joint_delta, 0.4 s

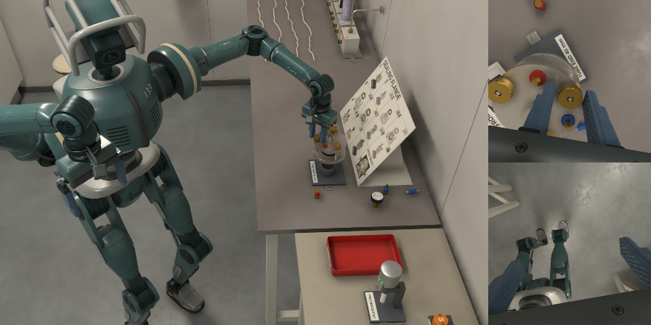R joints -16 139 41 91 -42 101 -148, 388 -278 543, 0 0 -100, 0 -100 0, 110. L joints 23 86 -31 94 -95 82 -82, 378 525 178, 0 0 -100, -100 -3 0, 33. Torso joints 436. Base. Camera 1142 -597 1337, -51 51 -69, 73 69 -3

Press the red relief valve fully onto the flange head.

R499501500499500500500500 L540489526509496567507500 B500500500
